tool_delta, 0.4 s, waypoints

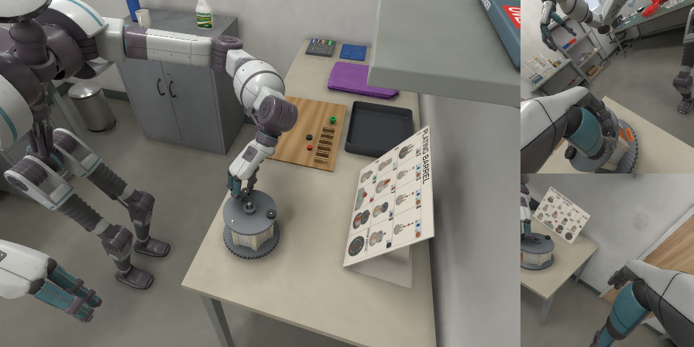R -362 504 193, 0 100 0, 96 0 -27, 119, tips 21 -14 152, 30 130 154, 6 130 155. L -55 690 577, 0 100 0, 66 0 75, 19, tips 23 -38 153, 34 -78 154, 8 -77 154. Base. Camera 844, -1 73 68, 100 2 0

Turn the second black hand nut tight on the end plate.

R500500500500500500500i500500500m500500500 L500499484499501452505t499504500i500496500m500495500 B500500500
